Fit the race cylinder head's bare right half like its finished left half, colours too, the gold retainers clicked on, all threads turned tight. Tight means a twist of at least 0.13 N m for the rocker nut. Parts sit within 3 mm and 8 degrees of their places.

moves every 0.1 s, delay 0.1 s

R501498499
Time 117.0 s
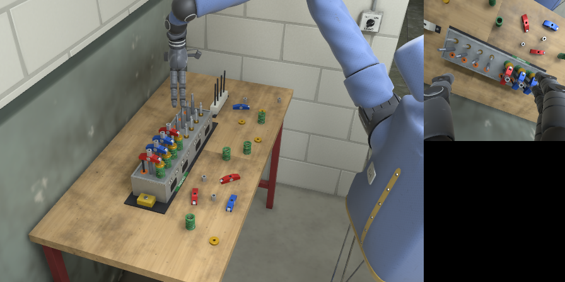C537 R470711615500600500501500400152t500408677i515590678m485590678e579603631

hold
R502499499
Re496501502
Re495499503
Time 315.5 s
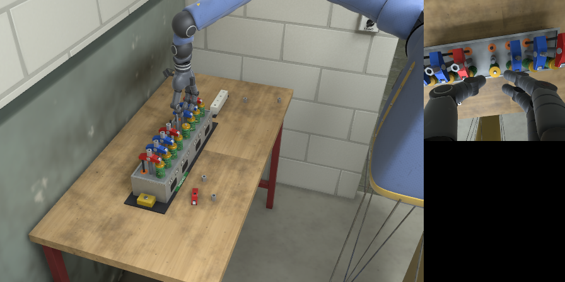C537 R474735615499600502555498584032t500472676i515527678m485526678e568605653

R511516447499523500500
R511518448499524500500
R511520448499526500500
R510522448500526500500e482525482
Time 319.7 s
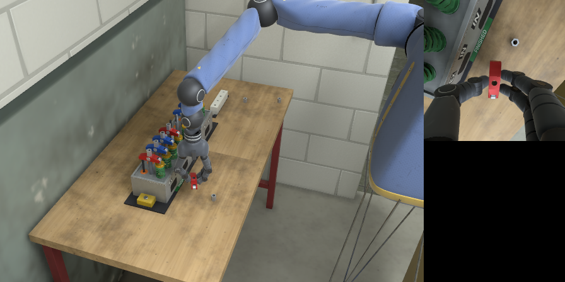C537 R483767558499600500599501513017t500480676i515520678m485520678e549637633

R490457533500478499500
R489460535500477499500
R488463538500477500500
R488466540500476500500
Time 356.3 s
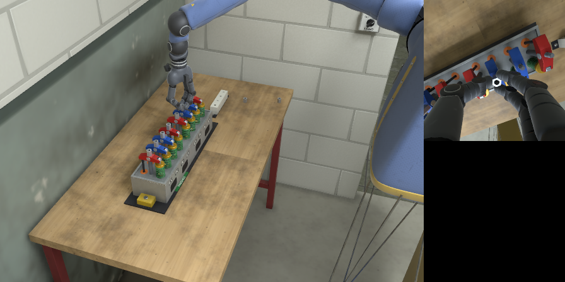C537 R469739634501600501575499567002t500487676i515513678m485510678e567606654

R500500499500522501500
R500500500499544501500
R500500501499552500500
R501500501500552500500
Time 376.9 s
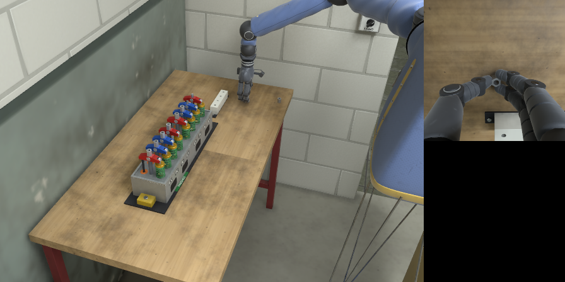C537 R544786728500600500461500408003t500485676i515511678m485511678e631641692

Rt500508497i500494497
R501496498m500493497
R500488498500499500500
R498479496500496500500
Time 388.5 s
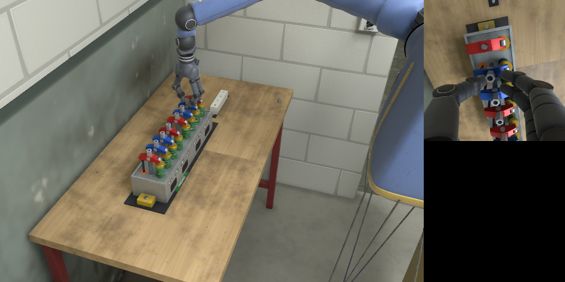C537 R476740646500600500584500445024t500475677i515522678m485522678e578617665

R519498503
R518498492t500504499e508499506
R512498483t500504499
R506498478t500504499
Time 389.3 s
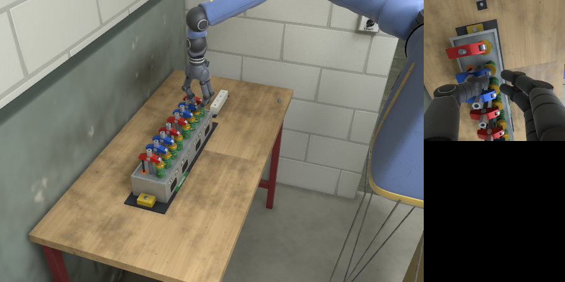C537 R486740643500600500583500445021t500478676i515522678m485522678e585616670

R488499525
R477499516
R473498499
R475497487
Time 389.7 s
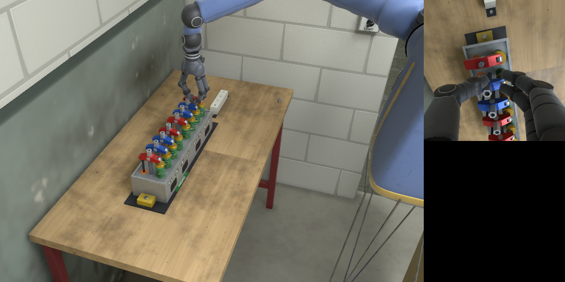C537 R480741653500600499583499445022t500477677i515522678m485522678e583617669

R485497487
hold
hold
hold
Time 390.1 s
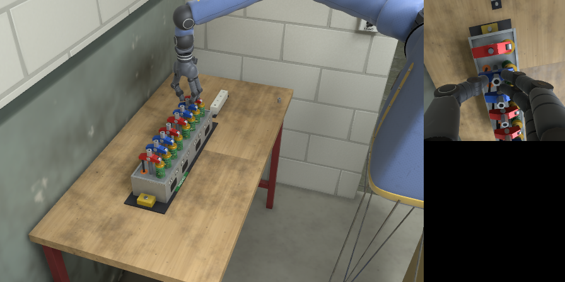C537 R474740649500600500583500445022t500477677i515522678m485522678e577618664

R500499498500480500500t500501500i500499500m500499500e494494494
R499499497501460500500t500506498i500496499m500496499
R500496496501452501500t500504500i500496500m500496500
R502497496500455500500t500505500i500495500m500495500
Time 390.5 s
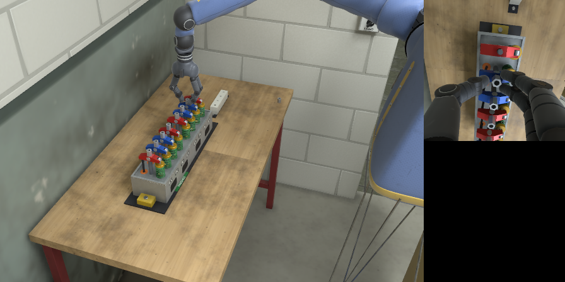C537 R474740649500600501598500480017t500480676i515520678m485520678e575614663

R502497499500472500500t500504500i500495500m500495500
R501498499500490500500t500505500i500495500m500495500
Rt500505500i500495500m500495500
Rt500499500i500495500m500495500
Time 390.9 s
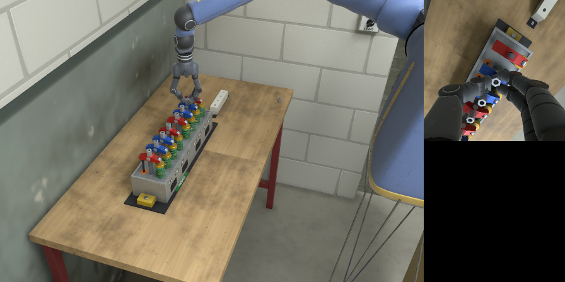C537 R474740649500600500599500514008t500484677i515514678m485515678e575610661

R501499499i500495500m500494500
R501499499500504500500i500500499m500493499
R500499499500522500500t500505498i500497498m500496498
R500499500500541500500t500514494i500491496m500491495e501515503
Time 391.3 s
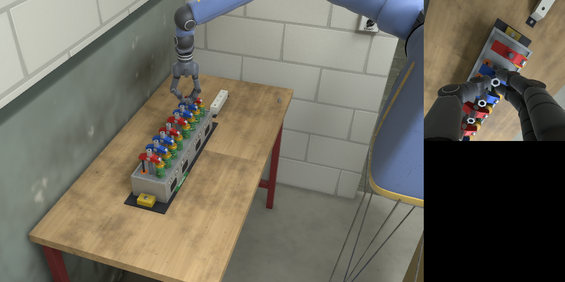C537 R474740649500600500599500512006t500483677i515511679m485512679e575611661

R500499501500549500500t500521490i500484493m500484492
R501498501501550500500t500522489i500483492m500482491
R502498500501551500500
R502498500500550500500t500520491i500484493e502515503
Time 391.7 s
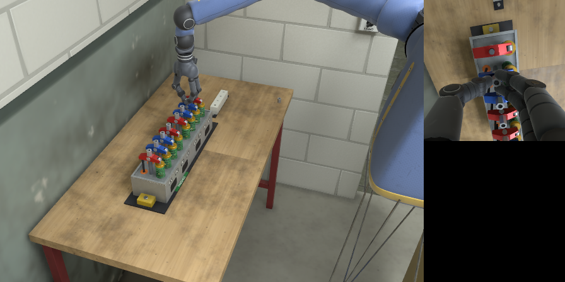C537 R474740650500600500580500439001t500487675i515510677m485511678e576617664

R502497500500549500500
R502497499500549500500
R502497499500550500500
R502497499500550500500
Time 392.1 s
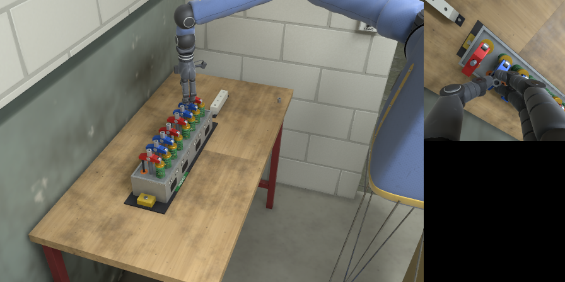C537 R475741650500600500517500402001t500487676i515510677m485511678e579623666

R502497499500550499500e498512500
R502497498500549499500
R501498498501549500500
R501497498501542500500
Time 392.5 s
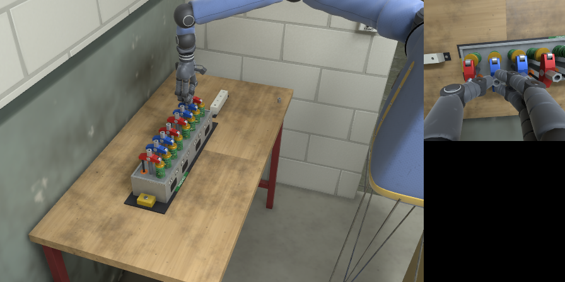C537 R476741650500600500446500416001t500487676i515510677m485511678e580628667

R501497499500523500500
R500498499500507500500
hold
hold
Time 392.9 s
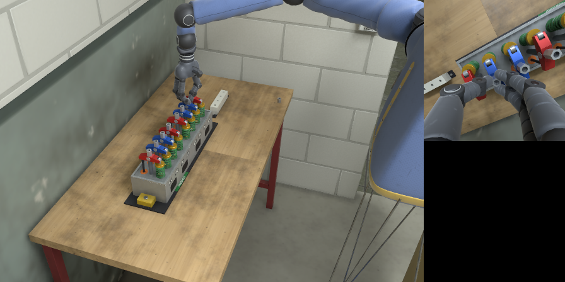C537 R476741649500600500423500436001t500487676i515509677m485511678e581632668

R500497499500518500500
R501497498500538500500
R501498498500546500500e499509499
R501498498500547500500
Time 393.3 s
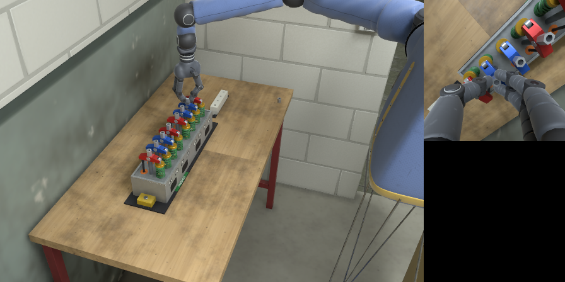C537 R476741649500600500409500459001t500487676i515509677m485511678e581634668

R501498498500545500500e497498498
R501498498500542500500
R501498499501528499500
R501498499500512500500
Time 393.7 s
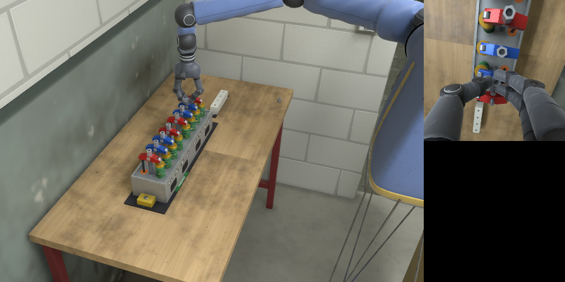C537 R476741649500600500404500529001t500487676i515508677m485512678e581634668

R501498500500503500500
hold
R501498500500502500500e495497497
R501498499500512500500e495488497
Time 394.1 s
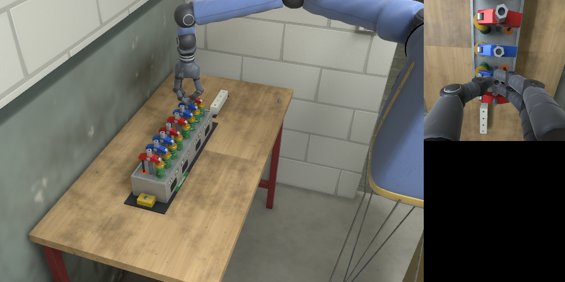C537 R476741648500600500406500534001t500487676i515508677m485512678e581635668

R501498498500523500500e495481496
R501497499501519500500
R501498499500508500500t500521489i500489494m500478491
hold
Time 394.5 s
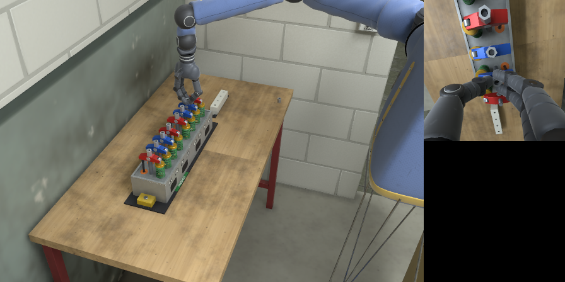C537 R476741648500600501416500555000t500487676i515505676m485514678e580629667

R501497500500501500500i500489494m500480491
hold
hold
Rt500516493i500494497m500485494
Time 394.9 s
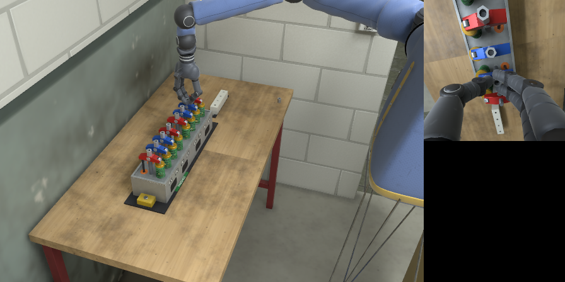C537 R476741648500600500417500556000t500487676i515505676m485514678e580629667

Rt500504497i500504500m500495497
Rt500495500i500512502m500503499
Rt500493501i500513502m500504500
Rt500493501i500515503m500504500
R502498501t500496501i500515503
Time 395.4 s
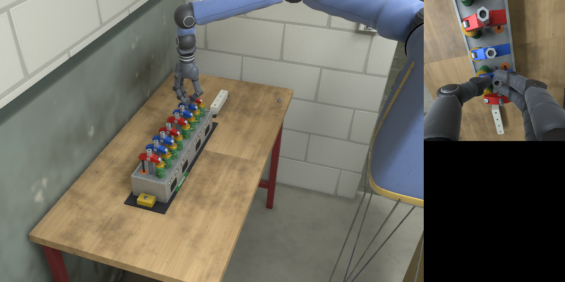C537 R476740648500600500417500556011t500481676i515512676m485518678e580629667

Rt500499500i500510502m500501500
R501497498t500497500i500505500m500503500
R500489497t500495500m500505500
R502480498500498500500e498474497
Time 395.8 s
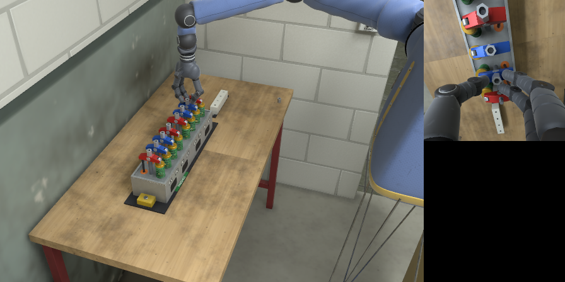C537 R476740649500600500417500556022t500478677i515524679m485521678e580629668

R515478508500493500500e507458503
R530480519500489500500e521457512
R540490527500485500500e531470519
R544502530500482500500e534491522
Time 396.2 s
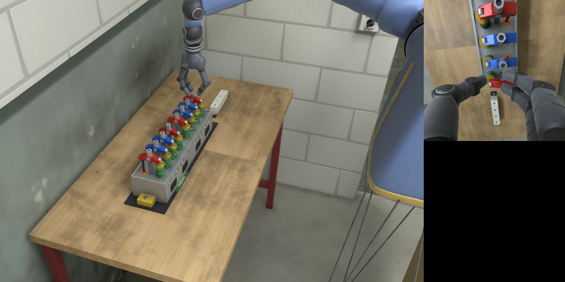C537 R482733653500600501412500548028t500474677i515525678m485524678e586614671

R543508531500479500500e535499522
R541510529499478500500
R542511528500476499500e537507521
R542511527500475500500
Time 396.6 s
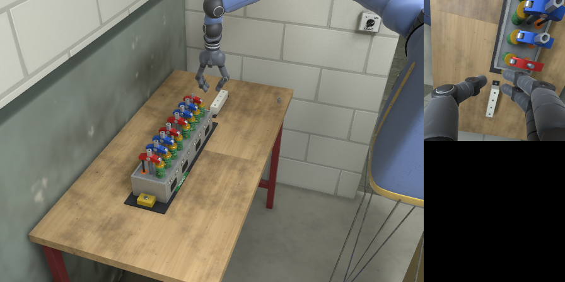C537 R503736668499600500401499515028t500474677i515525678m485524678e603610680

R542512528500474500500
R543514529500473500500
R542514528500472500500e531503512
R541515528501471500500e533508512
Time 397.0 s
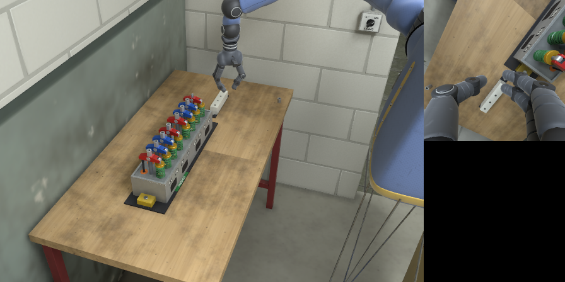C537 R520742679499600500402499480028t500474677i515525678m485524678e620613688

R540515528501471500500e537516513
R541516528500472499500e537517512
R541516529500472500500e536519510
R540516528501472500500e537517509
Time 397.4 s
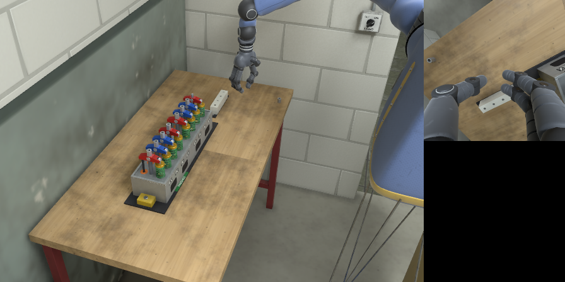C537 R540750693500600500423500436028t500474677i515525678m485524678e637617694

R542517527501472500500e535514507
R541516527500473500500e532514505
R540517527500475500500e531517504
R540518528501475500500e533518504
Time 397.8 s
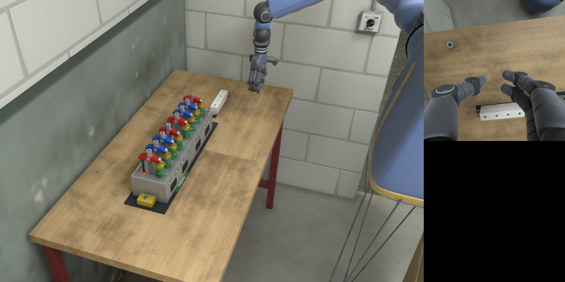C537 R558759705500600500455500411028t500474677i515525678m485524678e653623697

R541519529501477500500
R541520528501479500500
R538519526500482500500
R536519524500484500500
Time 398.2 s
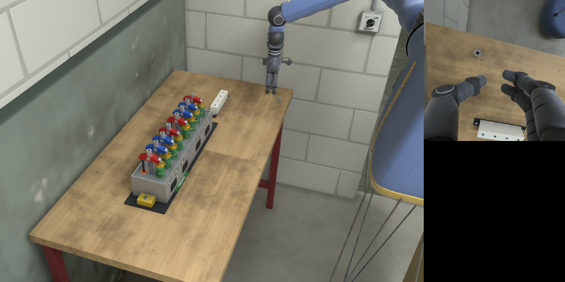C537 R575768718500600500487500401028t500474677i515525678m485524678e668629698

R527514518501489501500e518512499
R519510512501493501500e511510500
R510505505e503506500
R502500500
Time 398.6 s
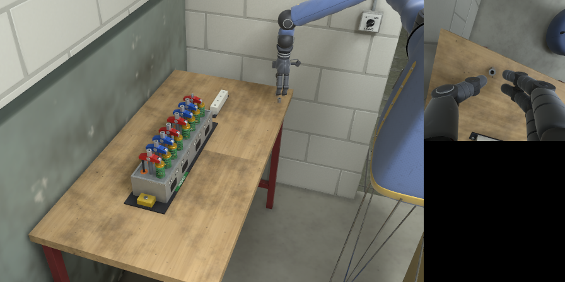C537 R586774726500600500502500400028t500474677i515525678m485524678e676632697

hold
hold
R501498499
hold
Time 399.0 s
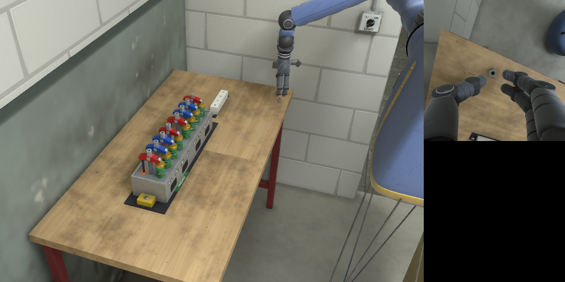C537 R586775726500600500502500400028t500474677i515525678m485524678e677633697

hold
R501498498
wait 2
R501504501500496500500t500504500i500496500m500497500
R501512503500493499500t500503499i500498499m500498499
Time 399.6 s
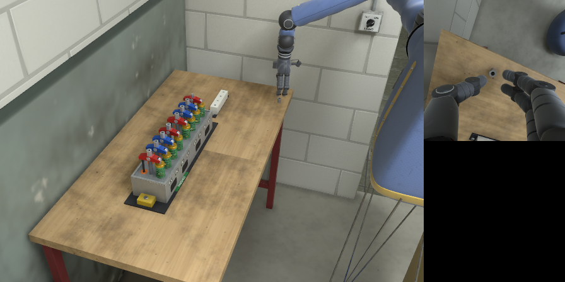C537 R586775726500600500502500400028t500474677i515525678m485524678e677633697

R501518503500492499500t500506498i500495499m500496499
R501520502500493500500t500501500i500499500m500499500
R502517501501496501500t500504499i500497499m500497499
R502511499t500499501i500500501m500499501
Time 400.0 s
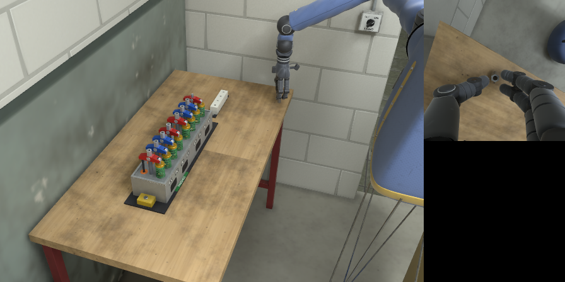C537 R586782727501600500513499401020t500479676i515521678m485521677e672635697

R501504498t500502500i500498500m500498500
R500500498500500500500t500498501i500500501m500500501
R500498499
Rt500503500i500496500m500497500
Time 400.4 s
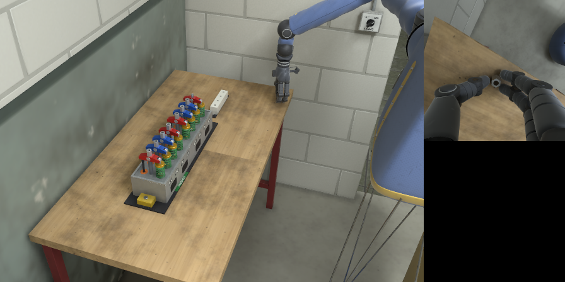C537 R587786727500600500514500401018t500480676i515520678m485520678e672636697

Ri500495500m500495500
Rt500505500i500494500m500495500
Rt500504500i500495500m500495500
Rt500504501i500495500m500495500
